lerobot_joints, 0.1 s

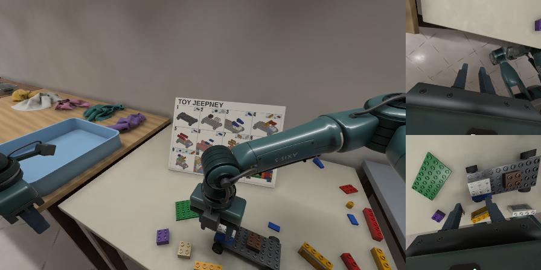R joints 100 26 -106 122 -88 76 125, 332 -58 78, 1 -1 -100, -51 -86 1, 53. L joints 113 80 -106 127 97 -93 15, 340 326 149, 0 0 -100, -53 -85 0, 26. Torso joints 289. Base. Camera 118 -8 488, 84 -7 -53, -8 -100 0
{"right_j1.pos": 100.1, "right_j2.pos": 25.8, "right_j3.pos": -105.7, "right_j4.pos": 121.7, "right_j5.pos": -88.2, "right_j6.pos": 76.4, "right_j7.pos": 124.8, "right_grip.pos": 48, "left_j1.pos": 113.2, "left_j2.pos": 79.8, "left_j3.pos": -106.0, "left_j4.pos": 126.8, "left_j5.pos": 97.5, "left_j6.pos": -92.9, "left_j7.pos": 14.5, "left_grip.pos": 24, "t1.pos": 288.8, "forward.pos": 0.0, "left.pos": 0.0, "turn_left.pos": 0.0}

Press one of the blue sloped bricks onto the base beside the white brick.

{"right_j1.pos": 99.6, "right_j2.pos": 22.8, "right_j3.pos": -107.0, "right_j4.pos": 118.7, "right_j5.pos": -89.1, "right_j6.pos": 74.7, "right_j7.pos": 125.0, "right_grip.pos": 48, "left_j1.pos": 113.5, "left_j2.pos": 79.7, "left_j3.pos": -105.8, "left_j4.pos": 126.8, "left_j5.pos": 97.7, "left_j6.pos": -93.2, "left_j7.pos": 14.6, "left_grip.pos": 24, "t1.pos": 286.8, "forward.pos": 0.1, "left.pos": 0.0, "turn_left.pos": 0.0}
